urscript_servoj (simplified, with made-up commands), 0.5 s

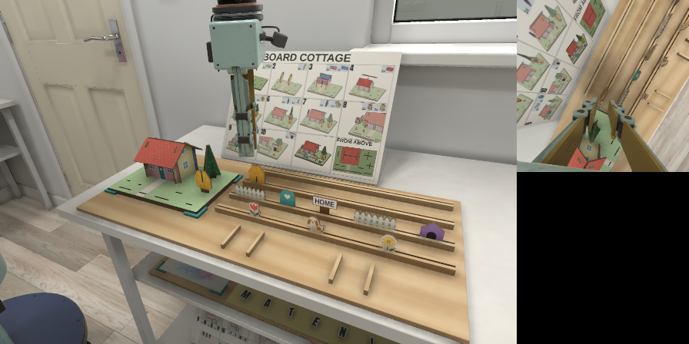R joints 57 39 104 0 38 13, 447 -638 117, 0 1 -100, -94 -34 0, 28. Torso joints 18. Base. Camera -94 -961 382, 77 43 -47, 46 -89 -6
servoj([0.9930, 0.6813, 1.8093, 0.0057, 0.6591, 0.2301])
rq_move(214)
set_torso([0.018])
set_base([0.000, 0.000, 0.0000])

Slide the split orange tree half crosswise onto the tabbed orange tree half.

servoj([1.0125, 0.7271, 1.7545, 0.0056, 0.6637, 0.5320])
set_base([0.000, 0.000, 0.0001])
